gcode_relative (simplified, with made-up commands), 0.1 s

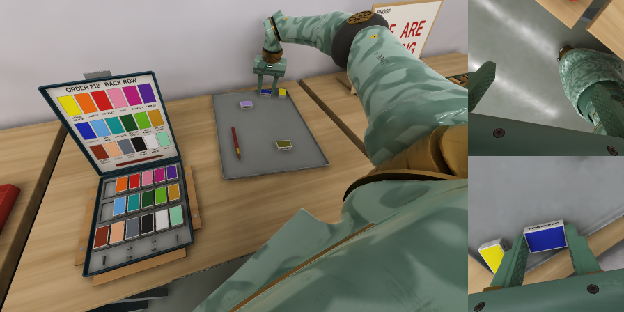R 580 -551 24, 0 0 -100, 81 59 0, 43. L 324 403 193, 0 0 -100, 0 -100 0, 110. Base. Head -39 53. Camera 164 -47 431, 47 -38 -80, -63 -78 0

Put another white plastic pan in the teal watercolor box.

T1 G91 G1 X0.4 Y0.0 Z2.6 A0.0 B0.0 C0.0 S29.8
